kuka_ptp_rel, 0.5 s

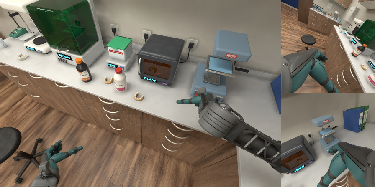R joints 12 57 -13 142 16 -105 136, 477 -334 282, 70 20 -68, 14 -98 -14, 96, tips 15 -12 123, 24 105 124, 6 106 125, -10 40 69. L joints -11 24 -10 137 -2 -72 107, 484 212 167, 60 -55 -58, -53 -82 24, 96, tips 15 12 123, 21 -106 124, 4 -106 125, -13 -107 122. Torso joints 489. Camera 231 -24 733, 59 -20 -78, -32 -95 0

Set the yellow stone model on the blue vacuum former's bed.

R: PTP_REL {A1 -3.12, A2 -2.71, A3 3.16, A4 -1.97, A5 2.79, A6 5.53, A7 -5.81}
R: SET_ring({ring_x 0.1, ring_y 0.1, ring_z -1.1})
